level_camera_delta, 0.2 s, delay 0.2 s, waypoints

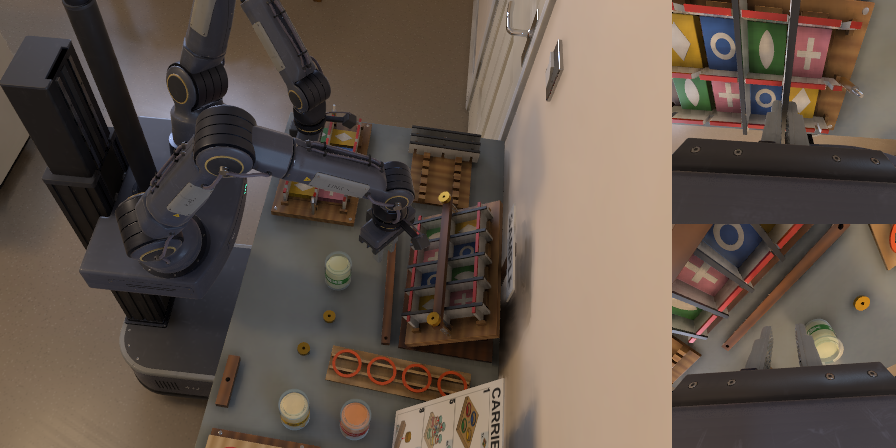R 114 1114 672, 0 100 0, -72 0 -69, 26. L -42 1146 938, 0 100 0, -17 0 -99, 5. Base. Camera 1245, 1 83 55, 100 -1 0

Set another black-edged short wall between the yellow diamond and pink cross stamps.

R500500500500499500500 L500510500500499499495 B500499499
